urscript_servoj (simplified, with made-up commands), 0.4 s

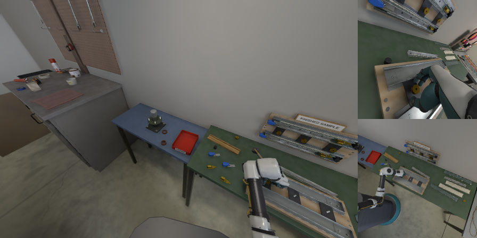R joints 10 10 94 -25 -90 67, 436 -389 40, -1 0 -100, 34 -94 0, 35, tips 12 21 123, 24 72 125, 4 71 125, -10 41 59, -21 39 54. Torso joints 445. Base. Camera 74 13 698, 75 16 -64, 20 -98 0
servoj([0.1689, 0.1785, 1.6355, -0.4285, -1.5684, 1.1648])
rq_move(162)
set_thumb([0.012, 0.021, 0.123])
set_index([0.024, 0.072, 0.125])
set_middle([0.004, 0.071, 0.125])
set_ring([-0.010, 0.041, 0.059])
set_little([-0.021, 0.039, 0.054])
set_torso([0.445])
set_base([0.000, 0.000, 0.0000])

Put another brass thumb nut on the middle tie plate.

servoj([0.1860, 0.1873, 1.6873, -0.4190, -1.6302, 1.1332])
rq_move(164)
set_thumb([0.014, 0.022, 0.124])
set_index([0.023, 0.072, 0.125])
set_middle([0.006, 0.071, 0.125])
set_ring([-0.010, 0.039, 0.064])
set_little([-0.021, 0.040, 0.056])
set_base([0.000, 0.000, 0.0006])
